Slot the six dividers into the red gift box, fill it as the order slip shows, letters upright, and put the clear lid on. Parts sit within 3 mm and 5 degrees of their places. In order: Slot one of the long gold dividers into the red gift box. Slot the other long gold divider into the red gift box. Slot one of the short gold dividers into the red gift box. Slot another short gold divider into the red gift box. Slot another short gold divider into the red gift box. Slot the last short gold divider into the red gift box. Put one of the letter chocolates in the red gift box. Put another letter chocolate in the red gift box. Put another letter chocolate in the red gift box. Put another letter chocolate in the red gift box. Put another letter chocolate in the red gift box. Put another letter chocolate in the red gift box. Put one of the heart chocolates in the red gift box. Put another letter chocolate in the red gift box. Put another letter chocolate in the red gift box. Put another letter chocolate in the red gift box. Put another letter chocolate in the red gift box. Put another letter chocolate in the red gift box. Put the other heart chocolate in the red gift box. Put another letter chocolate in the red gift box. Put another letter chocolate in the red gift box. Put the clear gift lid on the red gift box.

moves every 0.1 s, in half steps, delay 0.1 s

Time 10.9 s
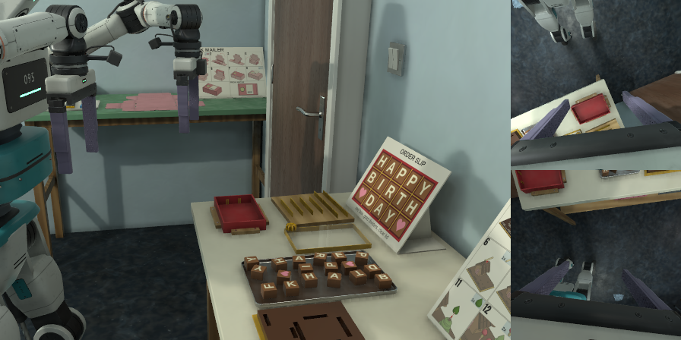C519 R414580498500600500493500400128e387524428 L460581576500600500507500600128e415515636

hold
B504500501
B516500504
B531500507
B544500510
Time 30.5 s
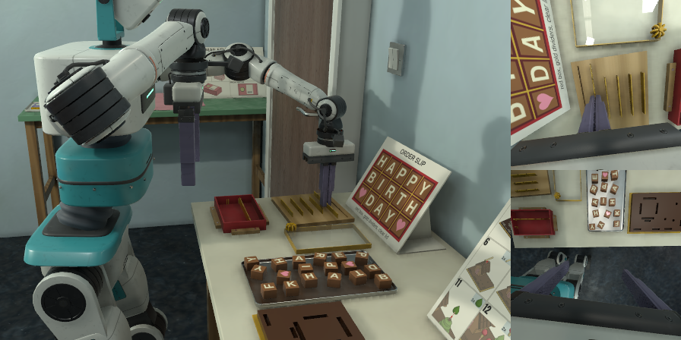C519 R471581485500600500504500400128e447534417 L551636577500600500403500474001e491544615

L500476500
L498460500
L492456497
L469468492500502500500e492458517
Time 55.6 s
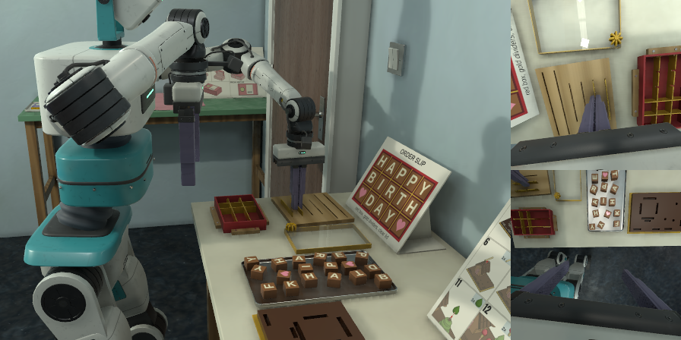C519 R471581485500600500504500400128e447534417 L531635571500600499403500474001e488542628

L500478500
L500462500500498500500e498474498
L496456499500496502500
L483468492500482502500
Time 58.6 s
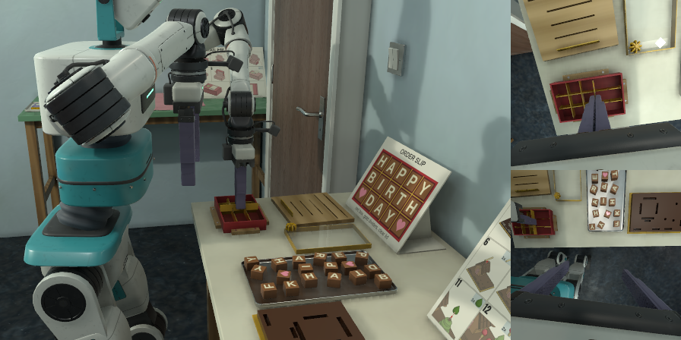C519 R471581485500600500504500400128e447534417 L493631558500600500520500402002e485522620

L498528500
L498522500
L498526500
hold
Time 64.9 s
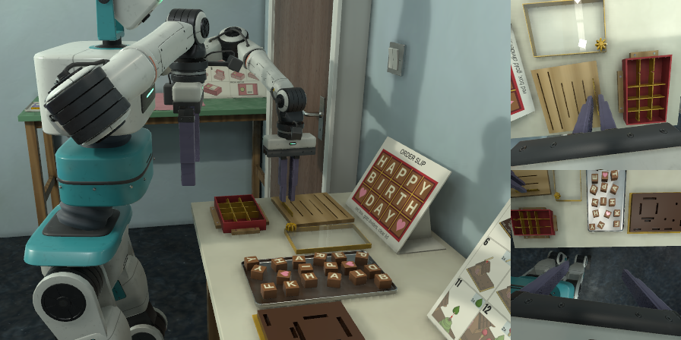C519 R471581485500600500504500400128e447534417 L524629569499600499403499474013e487534628

hold
hold
L500504502
L500510502
L500520502e503506494
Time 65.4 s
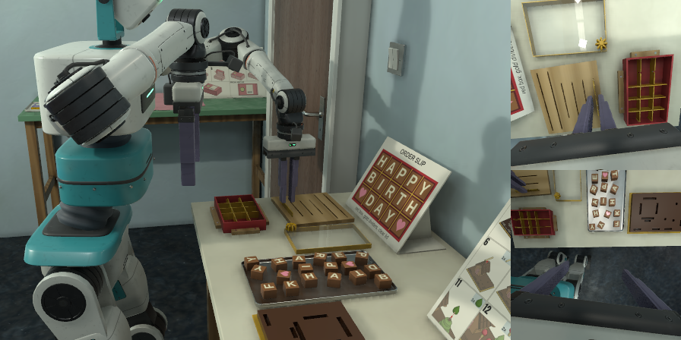C519 R471581485500600500504500400128e447534417 L524630569500600500403500474013e487534628

L500528502e503504492
L500524500e502508498
L500514500
hold
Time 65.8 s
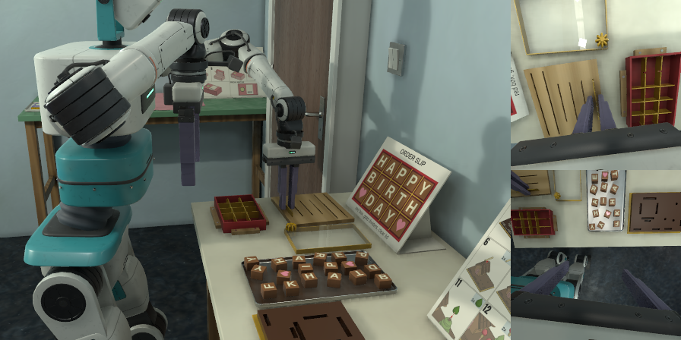C519 R471581485500600500504500400128e447534417 L524635570500600500403499474013e487536627

hold
L500500500500500500487
hold
hold
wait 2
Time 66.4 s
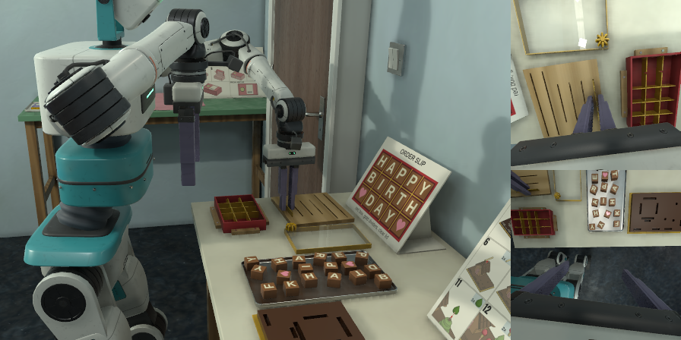C519 R471581485500600500504500400128e447534417 L524635570500600500403499474002e487536627

hold
hold
hold
L500490500500500500505
L500478500
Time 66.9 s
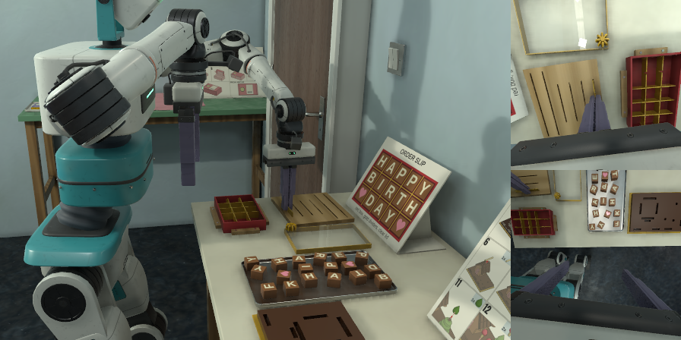C519 R471581485500600500504500400128e447534417 L524635570500600500403499474001e487536627

L498464500
L496456499502496500500
L488466490502482500500
L475484481500464500500
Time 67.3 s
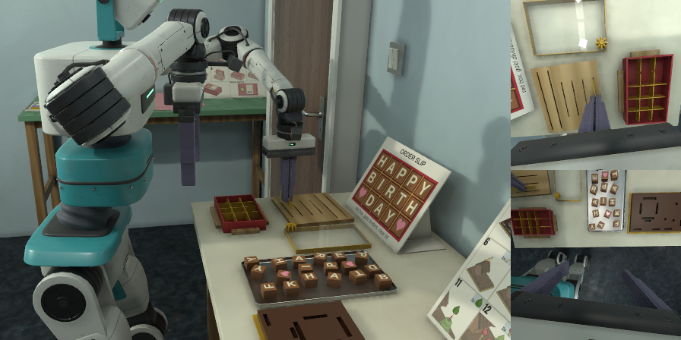C519 R471581485500600500504500400128e447534417 L524627569500600500404500471001e486531628

L460496473500440500500
L447500465500424500500
L444500459500418500500e496466470
L444500461500414500500
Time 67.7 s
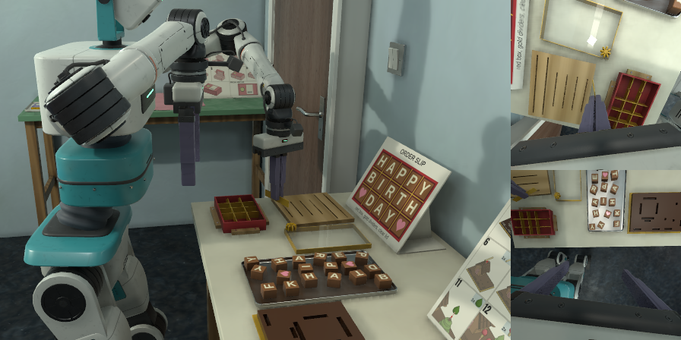C519 R471581485500600500504500400128e447534417 L515626564500600500423500436001e486528625

L442500462500414500500
L442500462498414500500
L446500461498418500500
L451502466500426502500
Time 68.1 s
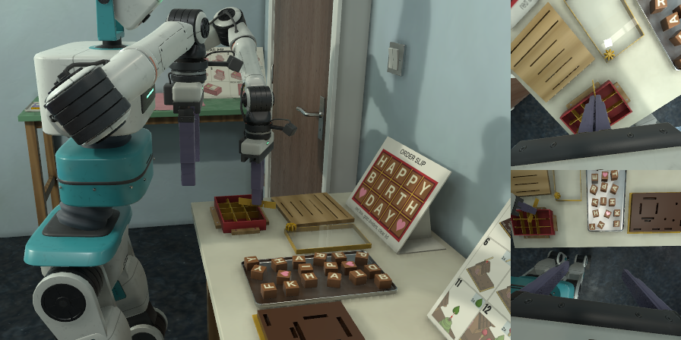C519 R471581485500600500504500400128e447534417 L503626555501600500478500402001e484520617

L465504479500450502500
L482504488500472500500
L493506495
L500508498
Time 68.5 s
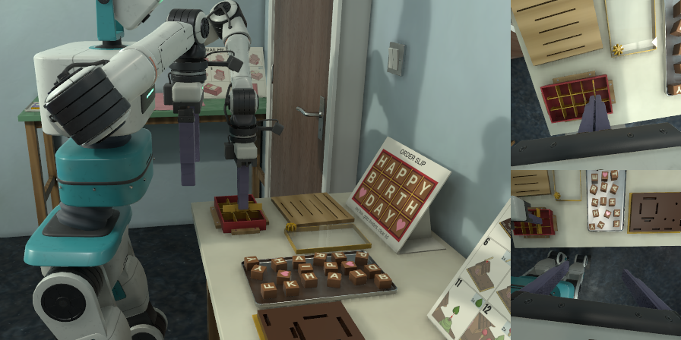C519 R471581485500600500504500400128e447534417 L495627550500600500518500402001e483516610

L500508500
L500506500
L500504500
hold
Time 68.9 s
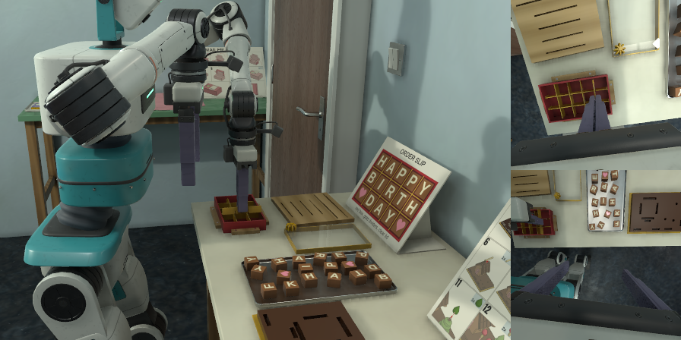C519 R471581485500600500504500400128e447534417 L495628550500600500519500402001e484517610

hold
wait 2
L500504500500498500500
L502508500
L502516500
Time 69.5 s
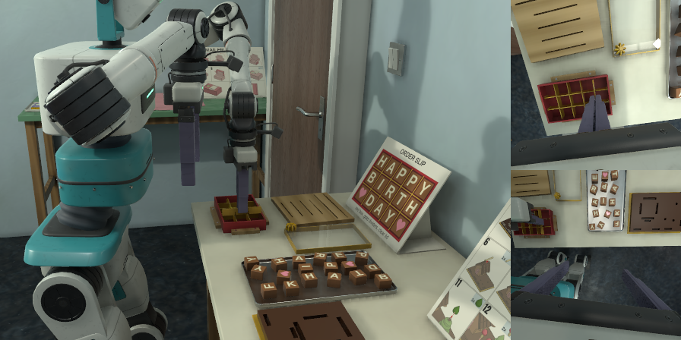C519 R471581485500600500504500400128e447534417 L495629550500600500520500402001e484517610

L500522500
L500524500e505510489
L500524500e503506490
L500518500
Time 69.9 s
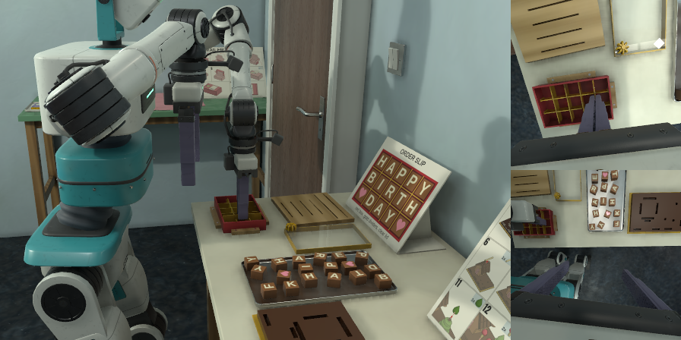C519 R471581485500600500504500400128e447534417 L495634550500600500520500402001e485519608

L500510500
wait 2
L500502500500500500512
L500500500
hold
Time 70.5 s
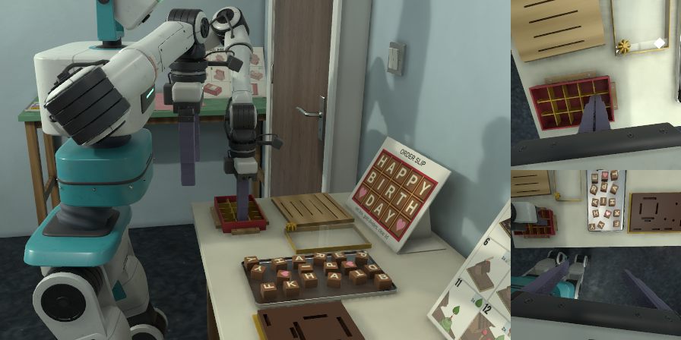C519 R471581485500600500504500400128e447534417 L495636550500600500520500402001e485520607

hold
hold
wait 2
R510508499500506500496 L502490500
R526520496500518500480 L500476500
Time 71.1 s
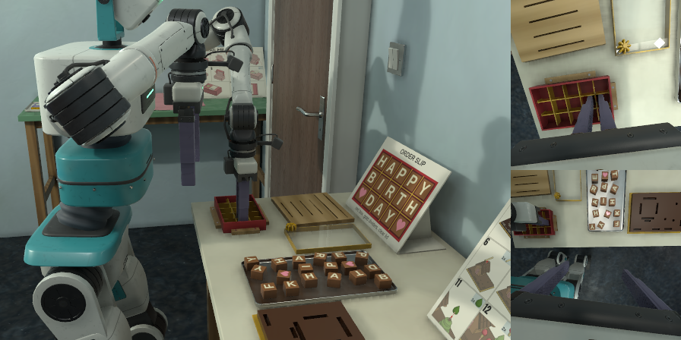C519 R471581485500600500504500400128e447534417 L495636550500600500520500402013e485520607

R552542495500536500500 L500450500
R578564493500554500461e519510505 L498424502
R592576491500564500500 L495408511
R598578490500568498460 L489402524
